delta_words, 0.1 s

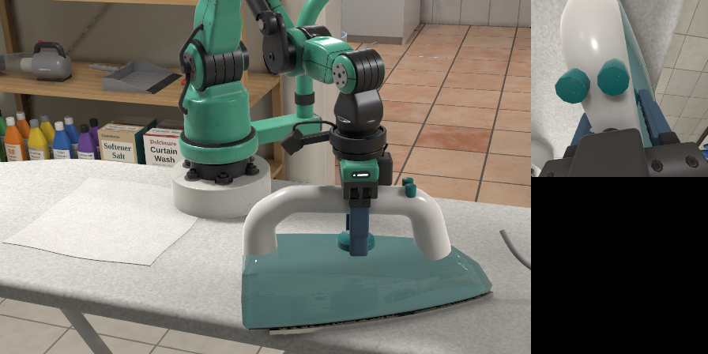R 84 392 725, 0 100 0, -3 0 -100, 41. Camera 1360, -1 41 91, 100 4 0

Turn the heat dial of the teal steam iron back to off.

R right 0 ccw 12 close 8
